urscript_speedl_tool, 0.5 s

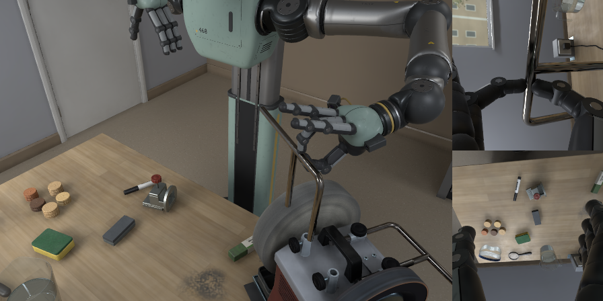R -193 324 962, 0 100 0, 79 0 -62, 126, tips 0 -75 145, 23 74 147, 0 74 147, -23 74 147. L 124 371 512, -92 29 -27, 26 96 13, 5, tips 0 14 129, 23 -89 140, 0 -9 130, -23 -88 141. Camera 831, 0 58 82, 100 0 0

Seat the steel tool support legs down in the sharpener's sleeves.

speedl(in_tool([0.000, 0.000, 0.000, 0.00, 0.00, 0.00]), a=5) # right
rq_move(0) # right
set_thumb([0.000, 0.000, 0.000]) # right
set_index([0.000, 0.000, 0.000]) # right
set_middle([0.000, 0.000, 0.000]) # right
set_ring([0.000, 0.000, 0.000]) # right
speedl(in_tool([-0.082, 0.048, -0.037, 0.03, -0.03, -0.02]), a=5) # left
rq_move(255) # left
set_thumb([0.000, 0.000, 0.000]) # left
set_index([0.000, 0.000, 0.000]) # left
set_middle([0.000, 0.000, 0.000]) # left
set_ring([0.000, 0.000, 0.000]) # left
